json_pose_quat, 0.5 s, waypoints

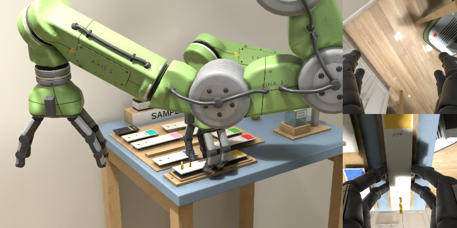R 342 11 868, -1 0 -100, -91 42 1, 38, tips 18 -27 147, 18 27 146, -18 27 146, -18 -27 147. L 442 350 987, 6 -6 -100, -83 -56 -2, 126, tips 18 74 147, 18 -74 147, -18 -74 147, -18 74 147. Base. Camera -223 914 1368, 56 -76 -34, -81 -58 -3
{"right": {"position": [0.342, 0.011, 0.868], "rotation": [0.002, 0.540, -0.841, -0.002], "gripper": 0.038, "thumb": [0.018, -0.027, 0.147], "index": [0.018, 0.027, 0.146], "middle": [-0.018, 0.027, 0.146], "ring": [-0.018, -0.027, 0.147]}, "left": {"position": [0.442, 0.350, 0.987], "rotation": [0.011, 0.884, -0.466, 0.041], "gripper": 0.126, "thumb": [0.018, 0.074, 0.147], "index": [0.018, -0.074, 0.147], "middle": [-0.018, -0.074, 0.147], "ring": [-0.018, 0.074, 0.147]}, "base": [0.000, 0.000, 0.000]}

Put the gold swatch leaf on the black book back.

{"right": {"gripper": 0.043, "thumb": [0.018, -0.030, 0.147], "index": [0.018, 0.028, 0.146], "middle": [-0.018, 0.029, 0.146], "ring": [-0.018, -0.030, 0.147]}, "left": {"rotation": [0.010, 0.884, -0.466, 0.041]}}
